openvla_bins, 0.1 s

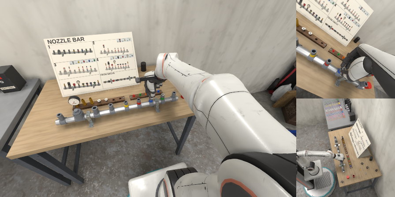R 16 -22 712, 0 72 70, -27 -67 69, 9, tips 21 49 177, 34 78 178, 9 81 178, -15 59 85, -31 57 77. Base. Camera 597, 0 -72 -70

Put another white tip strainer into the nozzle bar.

128 128 128 128 127 127 20 128 127 128 128 129 128 128 129 128 128 128 128 128 128 128 128 128 128
